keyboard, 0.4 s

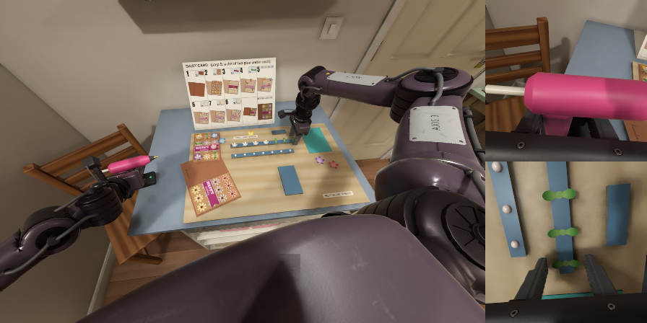R 243 568 530, 0 100 0, -11 0 99, 47. L -373 464 285, -29 55 78, 94 0 35, 47. Base. Head -23 55. Camera 600, 0 82 57, 100 0 0

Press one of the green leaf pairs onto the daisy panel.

R> f1 x15 L> x1
